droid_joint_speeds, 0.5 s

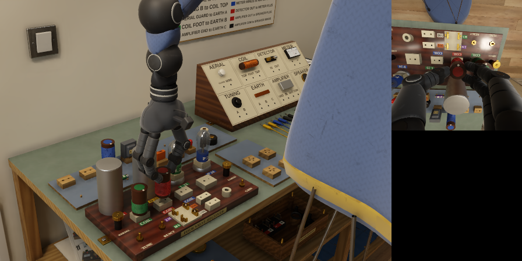R joints 94 8 -114 117 -65 -6 107, 519 108 129, -3 3 -100, 0 100 3, 26, tips 0 -25 175, 15 25 178, -15 22 177. Torso joints 851. Base. Camera -166 665 670, 65 -62 -44, -68 -73 4

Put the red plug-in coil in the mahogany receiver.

[-0.03, 0.00, -0.02, -0.02, 0.01, -0.03, -0.02, 0.93, 0.000, 0.000, 0.000, 0.000, 0.000, 0.000, 0.000, 0.000, 0.000, 0.000, 0.000, 0.000, 0.000]
